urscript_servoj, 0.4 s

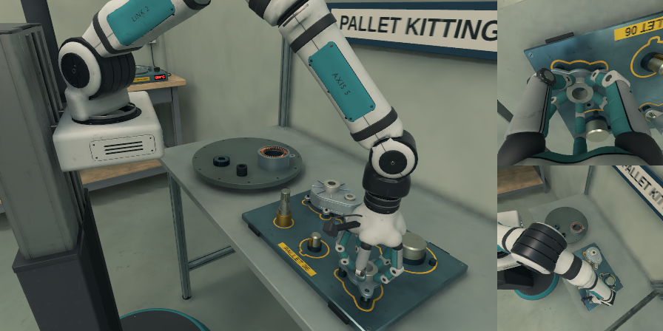R joints 42 52 88 1 40 -76, 502 -394 30, 0 1 -100, 83 55 0, 35, tips 0 -26 145, 24 -7 146, 15 22 145, -15 20 146, -25 -8 145. Torso joints 806. Base. Camera 110 -765 497, 32 84 -44, 94 -35 0
servoj([0.7313, 0.9154, 1.5302, 0.0093, 0.7029, -1.3216])
rq_move(198)
set_thumb([0.000, -0.026, 0.145])
set_index([0.024, -0.007, 0.146])
set_middle([0.015, 0.022, 0.145])
set_ring([-0.015, 0.020, 0.146])
set_little([-0.025, -0.008, 0.145])
set_torso([0.806])
set_base([0.000, 0.000, 0.0000])

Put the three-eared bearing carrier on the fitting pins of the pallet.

servoj([0.7316, 0.9457, 1.5179, 0.0096, 0.6849, -1.3222])
rq_move(222)
set_thumb([0.000, -0.002, 0.132])
set_index([-0.012, 0.001, 0.121])
set_middle([-0.008, -0.005, 0.123])
set_ring([0.005, -0.006, 0.125])
set_little([0.005, 0.007, 0.125])
